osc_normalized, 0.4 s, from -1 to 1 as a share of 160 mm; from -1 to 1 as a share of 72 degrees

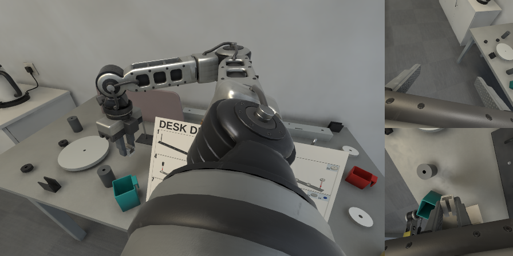R 344 -374 896, 6 6 -100, -18 -98 -7, 23. L 471 249 1127, 62 -36 -70, -50 -87 0, 110. Base. Head -75 38. Camera 62 -83 1251, 20 -76 -62, -97 -26 0

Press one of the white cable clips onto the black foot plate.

[-0.282, -0.375, -0.328, -0.033, -0.003, 0.038, 0.76, 0.000, 0.000, 0.000, 0.000, 0.000, 0.000, -1.00, 0.000, 0.000, 0.000, 0.000, 0.000]
